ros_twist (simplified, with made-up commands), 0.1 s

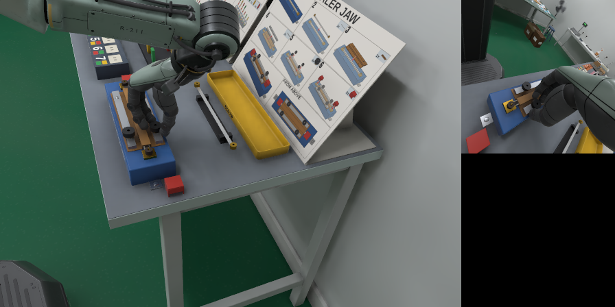R 583 -115 876, 0 0 -100, -42 91 0, 25, tips 19 35 149, 31 79 150, 8 80 150, -13 51 70. Base. Camera 375 -690 1361, 42 61 -68, 86 -51 7

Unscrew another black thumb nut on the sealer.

twist: {linear: {x: -0.013, y: -0.002, z: 0.000}, angular: {x: -0.02, y: 0.02, z: -1.40}}
gripper: {position: 0.025}
thumb: {thumb_x: 0.000, thumb_y: 0.000, thumb_z: 0.000}
index: {index_x: 0.000, index_y: 0.000, index_z: 0.000}
middle: {middle_x: 0.000, middle_y: 0.000, middle_z: 0.000}
ring: {ring_x: 0.000, ring_y: -0.002, ring_z: 0.038}
cmd_vel: {linear: {x: 0.000, y: 0.000}, angular: {z: 0.00}}
